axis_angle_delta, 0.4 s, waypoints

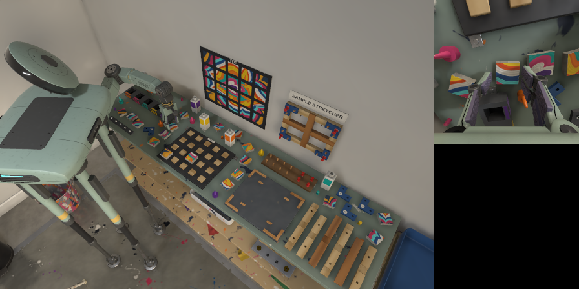R 413 -345 44, 0 0 -100, -69 72 0, 58. Base. Camera -666 -728 1162, 63 7 -77, 7 -100 -4

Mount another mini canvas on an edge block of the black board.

position: -0.1 0.1 -1.7
